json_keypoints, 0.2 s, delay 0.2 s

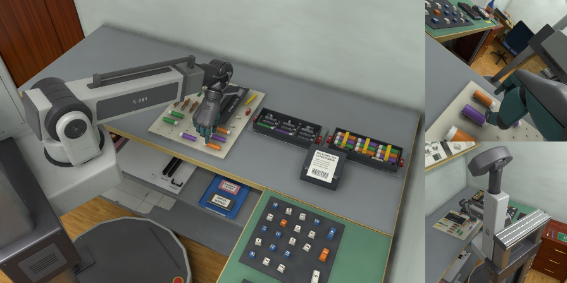R 475 -43 57, 1 0 -100, -90 -43 -1, 21, tips 15 20 122, 15 75 123, 6 37 87, -8 31 78, -18 32 70. Base. Camera -63 -805 1030, 40 55 -73, 80 -60 -2
{"arm": {"points": [474.0, -43.9, 177.1, 493.7, -34.5, 57.3, 456.3, -52.3, 56.9], "thumb": [14.8, 19.5, 122.3], "index": [15.0, 75.4, 123.3], "middle": [5.7, 36.5, 86.9], "ring": [-8.3, 31.2, 78.1], "little": [-18.1, 32.3, 70.4]}, "base": [0.0, 0.0, 0.000]}

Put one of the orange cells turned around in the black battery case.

{"arm": {"points": [473.8, -46.4, 173.3, 487.8, -38.9, 53.4, 460.3, -51.9, 53.2], "thumb": [14.8, 26.5, 122.3], "index": [15.0, 63.4, 122.3], "middle": [5.7, 36.4, 86.9], "ring": [-8.4, 31.1, 77.7], "little": [-18.1, 32.6, 70.5]}, "base": [0.0, 0.3, 0.000]}
